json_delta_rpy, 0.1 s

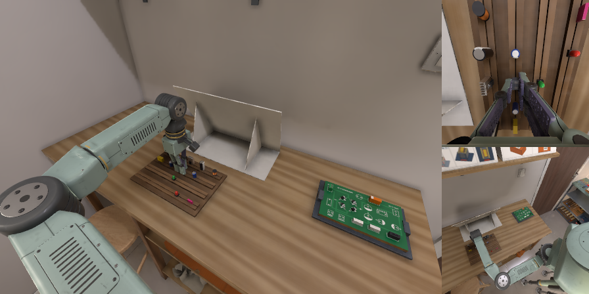R 754 150 37, 1 0 -100, -86 51 -1, 11. Base. Camera 242 1 540, 78 1 -62, 1 -100 0

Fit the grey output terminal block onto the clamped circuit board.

{"arm": {"position": {"x": -0.5, "y": -1.5, "z": 10.5}, "grip": 0.00}}
